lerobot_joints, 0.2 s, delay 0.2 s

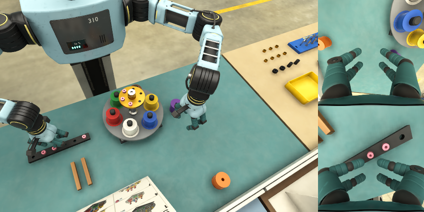R joints 86 77 -107 133 -106 76 -1, 335 -261 38, 0 0 -100, -49 -87 0, 22, tips 19 -19 109, 19 19 109, -19 20 109, -19 -19 109. L joints 89 46 -81 89 -91 98 -127, 521 227 179, 0 0 -100, -98 -18 0, 40, tips 19 28 131, 19 -29 131, -19 -28 131, -19 28 131. Torso joints 729. Base. Camera 751 -51 783, -45 29 -84, 44 89 7
{"right_j1.pos": 85.5, "right_j2.pos": 76.7, "right_j3.pos": -106.9, "right_j4.pos": 133.5, "right_j5.pos": -105.8, "right_j6.pos": 75.6, "right_j7.pos": -1.5, "right_grip.pos": 20, "right_thumb_x.pos": 18.7, "right_thumb_y.pos": -19.4, "right_thumb_z.pos": 108.9, "right_index_x.pos": 18.6, "right_index_y.pos": 18.9, "right_index_z.pos": 108.6, "right_middle_x.pos": -18.6, "right_middle_y.pos": 19.7, "right_middle_z.pos": 109.0, "right_ring_x.pos": -18.6, "right_ring_y.pos": -19.3, "right_ring_z.pos": 109.1, "left_j1.pos": 88.7, "left_j2.pos": 45.9, "left_j3.pos": -80.7, "left_j4.pos": 89.3, "left_j5.pos": -90.8, "left_j6.pos": 98.2, "left_j7.pos": -126.7, "left_grip.pos": 36, "left_thumb_x.pos": 18.6, "left_thumb_y.pos": 27.7, "left_thumb_z.pos": 130.8, "left_index_x.pos": 18.6, "left_index_y.pos": -28.6, "left_index_z.pos": 130.9, "left_middle_x.pos": -18.6, "left_middle_y.pos": -27.7, "left_middle_z.pos": 130.9, "left_ring_x.pos": -18.6, "left_ring_y.pos": 27.7, "left_ring_z.pos": 130.7, "t1.pos": 729.4, "forward.pos": 0.0, "left.pos": 0.0, "turn_left.pos": 0.0}

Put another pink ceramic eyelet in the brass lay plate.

{"right_j1.pos": 84.7, "right_j2.pos": 76.1, "right_j3.pos": -107.4, "right_j4.pos": 132.8, "right_j5.pos": -106.9, "right_j6.pos": 74.6, "right_j7.pos": -1.1, "right_grip.pos": 20, "right_thumb_x.pos": 18.7, "right_thumb_y.pos": -19.0, "right_thumb_z.pos": 109.0, "right_index_x.pos": 18.6, "right_index_y.pos": 18.2, "right_index_z.pos": 108.2, "right_middle_x.pos": -18.6, "right_middle_y.pos": 18.9, "right_middle_z.pos": 108.8, "right_ring_x.pos": -18.6, "right_ring_y.pos": -19.4, "right_ring_z.pos": 109.0, "left_j1.pos": 88.7, "left_j2.pos": 45.9, "left_j3.pos": -80.7, "left_j4.pos": 89.3, "left_j5.pos": -90.8, "left_j6.pos": 98.2, "left_j7.pos": -126.7, "left_grip.pos": 36, "left_thumb_x.pos": 18.6, "left_thumb_y.pos": 27.7, "left_thumb_z.pos": 130.7, "left_index_x.pos": 18.6, "left_index_y.pos": -28.3, "left_index_z.pos": 130.9, "left_middle_x.pos": -18.6, "left_middle_y.pos": -28.4, "left_middle_z.pos": 130.7, "left_ring_x.pos": -18.6, "left_ring_y.pos": 28.1, "left_ring_z.pos": 130.8, "t1.pos": 729.4, "forward.pos": -0.1, "left.pos": 0.0, "turn_left.pos": 0.0}
